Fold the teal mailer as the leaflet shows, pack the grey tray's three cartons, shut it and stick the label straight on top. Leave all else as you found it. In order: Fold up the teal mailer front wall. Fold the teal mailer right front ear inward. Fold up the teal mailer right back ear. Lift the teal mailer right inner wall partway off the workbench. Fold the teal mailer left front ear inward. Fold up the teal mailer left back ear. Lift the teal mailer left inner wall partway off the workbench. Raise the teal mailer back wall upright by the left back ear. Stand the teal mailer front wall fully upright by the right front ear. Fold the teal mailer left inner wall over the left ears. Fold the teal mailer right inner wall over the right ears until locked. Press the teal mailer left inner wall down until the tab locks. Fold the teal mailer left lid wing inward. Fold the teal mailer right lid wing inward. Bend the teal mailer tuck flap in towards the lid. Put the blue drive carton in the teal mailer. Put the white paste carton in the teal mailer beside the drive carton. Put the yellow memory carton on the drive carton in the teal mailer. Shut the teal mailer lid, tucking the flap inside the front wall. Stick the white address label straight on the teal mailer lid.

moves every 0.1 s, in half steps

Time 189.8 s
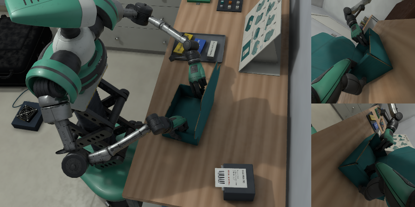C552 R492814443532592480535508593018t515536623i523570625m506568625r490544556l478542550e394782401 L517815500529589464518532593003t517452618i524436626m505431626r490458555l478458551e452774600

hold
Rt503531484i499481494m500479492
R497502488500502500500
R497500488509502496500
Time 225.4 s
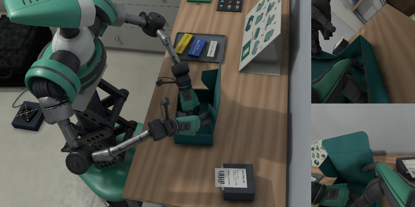C552 R507783447516564575598500479096t515488623i524601626m506607625r490541566l479539560e399786407 L504818472518598501490501599070t514497624i523409626m506414625r490460563l479461557e469772576

R553510519i501503499 Lt501495500m500498500r500499497
R538510511i500503499 Lt501497500m500497500r500499499l500499499
R519508501i499503499 Ll499499500
R500502494 Lt501497501r499500502l500499501
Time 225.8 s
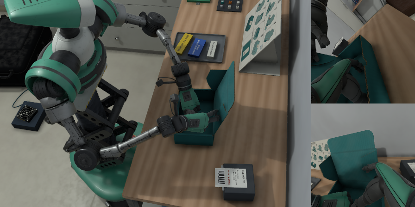C552 R516784450517565574597500478096t515488623i525604625m506605626r490541566l479539560e405786410 L504818472518598500490502599072t514498624i523409625m506412625r490459560l479460554e469772576

R487498489i499501500m500502500 Li501501500m500499500l500500502
R477496483500498500500i499500500m500503499 Lt501498501r500500502
R467494476500496500500m499504499 Lr500500502l500501502
R460496467500494500500m500502499 Lt501498500
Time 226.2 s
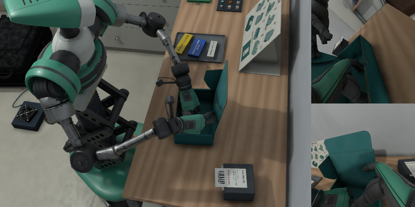C552 R511783447517565575598499479096t515488623i524604625m506607625r490541566l479539560e401786408 L504818472518598501489501599073t514498624i523409625m506411625r490459562l479460557e469772576

R458498459501490502500i500502499m500499500 Lr500500502
R463502452501488502500
R473504443500490500500i500502499 Lm500499500l501500501
R488506439500494500500i500502499
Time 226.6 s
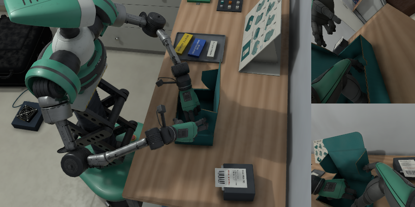C552 R502783438512565575599499485096t515488623i524606624m506606625r490541566l479539560e394784403 L504818472518598501489501599073t514498624i523409625m506410625r490460564l479461558e469772576

R499506449i500501500
R504504470i500500501
hold
hold
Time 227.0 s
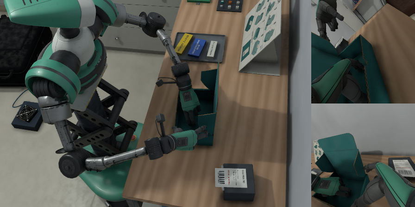C552 R502784431511565576599499487096t515488623i524606624m506606625r490541566l479539560e393783401 L504818472518598501489501599073t514498624i523409625m506410625r490459564l479461558e469772576

hold
hold
hold
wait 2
R518468475491500496500t500505501i500490501m500494500
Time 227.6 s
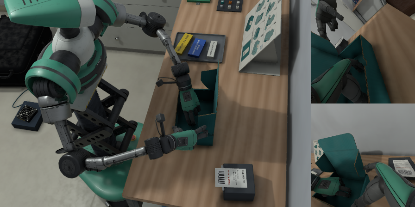C552 R502784431511565576599499486096t515488623i524606624m506606625r490541566l479539560e393783401 L504818472518598501489501599073t514498624i523409625m506410625r490459564l479461558e469772576

R533432452481502491500t500510501i500485501m500489500
R539408451472504487500t500511501i500485501m500488500
R531410469467504486500t500512500i500487500m500488500
R522412496465506484500t500512500i500487500m500488500
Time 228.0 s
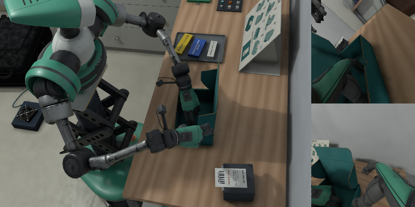C552 R508768423518576563598489486075t515500624i524588625m506593625r490541566l479539560e401775397 L504818472518598501489501599073t514498624i524409625m506410625r490459564l479461558e469772576

R515418517464508482500t500512500i500488500m500488500
R512422530466508480500t500513500i500488500m500488500
R511424534466506480500t500511500i500490500m500488500
R515430542466508482500t500510500i500495500m500489500
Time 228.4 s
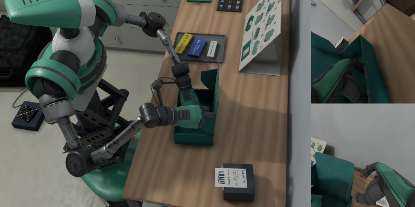C552 R511751427531586541595472485045t515515624i524573625m506577625r490541566l479539560e407768395 L504818472518598501489501599073t514498624i523409625m506410625r490459564l479461558e469772576

R524440552466508482500t500508500i500497500m500495500
R539460570468510481500t500503500m500496500
R555478583471510483500t500503500
R564492593475510484500t501505499i500496499m500496499r500500499l500500499
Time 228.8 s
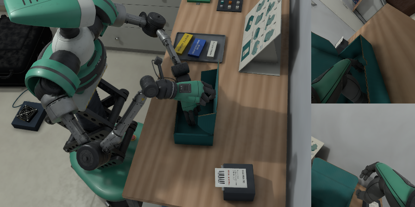C552 R518741439544588518590458487033t515522624i524570625m506570625r490541566l479539560e419764399 L504818472518598501489501599073t514498624i523409625m506410625r490459564l479461558e469772576

R565500590478508485500t500501500i500500501m500499500r500499500l501500500
R542504559485506490500i500501500l501500500
R518504522t500499500r500500501l500500501
Rm500501500
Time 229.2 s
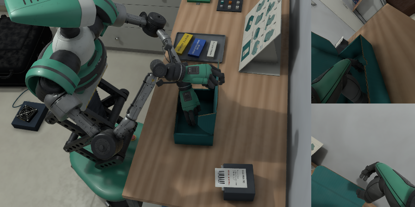C552 R527741452551586506586450489031t515524624i524570625m506569625r490540566l479539560e428763407 L504818472518598501489501599073t514498624i524409625m506410625r490459564l479461558e469772576

hold
hold
hold
R506504498
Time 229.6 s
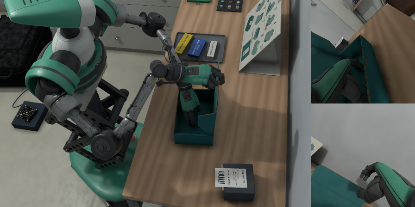C552 R527741452551586506586450489031t515524624i524570625m506570625r490540567l479539560e428763407 L504818472518598501489501599073t514498624i524409625m506410625r490459564l479461558e469772576

R505504497
R505504497
hold
hold
R508516500501500498500t500502500i500498500m500498500
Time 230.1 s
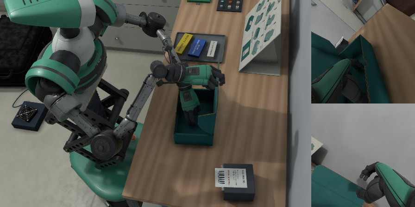C552 R527741451551586506586450488031t515524624i524570625m506570625r490540567l479539560e428763407 L504818472518598501489501599073t514498624i524409625m506410625r490459564l479461558e469772576

R512528499501500496500t500507500i500493500m500492500
R514536498498500494500t500503500i500497500m500498500l500500499
R514534496498500494500t500507499i500497499m500497499r500500498
R514536498500500494500t500500501i500499500m500498500r500500499
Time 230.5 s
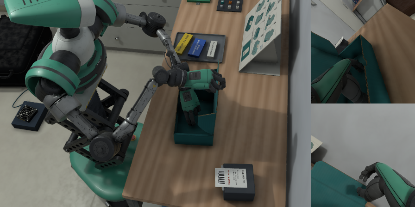C552 R529746451554584506584447489022t515528624i524566625m506566625r490540566l478539560e425767407 L504818472518598501489501599073t514498624i524409625m506410625r490459564l479461558e469772576

R512534497500500494500t500502501i500497501m500496501
R499524498499500490500t500502501m500496501r500500501
R484512502498500484500t500505500i500495500m500495500
R476506502497500482500t500506500i500493500m500494500
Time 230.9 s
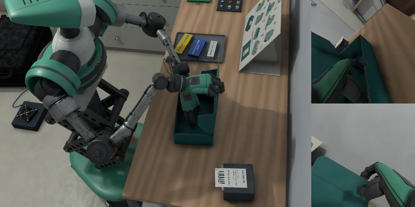C552 R528752451561579506579440489014t515532625i524562626m506561626r490540566l478539559e421771406 L504818472518598501489501599073t514498624i524409625m506410625r490459564l479461558e469772576

R474504503497500482500t500506500m500494500
R476504502498500484500t500505500i500494500m500495500
R478506504497500482500t500501499i500498499m500494499
R478508504498500476500t500507497i499494498m500497498
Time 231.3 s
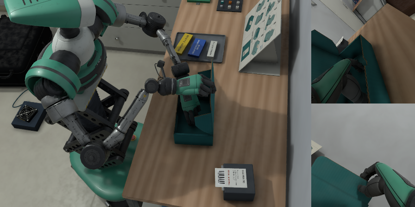C552 R523752452571571504571430491005t515535625i524558626m506554626r490540566l478539559e413776405 L504818472518598501489501599073t514498624i524409625m506410625r490459564l479461558e469772576

R480510503496500470500t502518493i498490496m499494496r500500497l501501498e450532499
R480510501497500466500t503528489i497486495m499490494
R480510501497500466500t504529487i497485494m499489494r500500497l501501497
R478512504495500464500m499489494r500500497
